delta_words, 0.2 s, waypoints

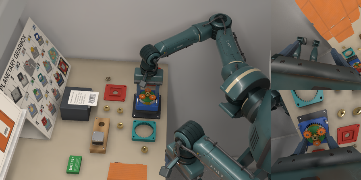R 75 1196 1136, 0 100 0, -100 0 7, 60. L 153 1022 627, 0 100 0, -54 0 84, 110. Base. Camera 1268, 2 72 69, 100 -2 0

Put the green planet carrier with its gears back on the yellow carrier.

R right 0 close 11 B500500500
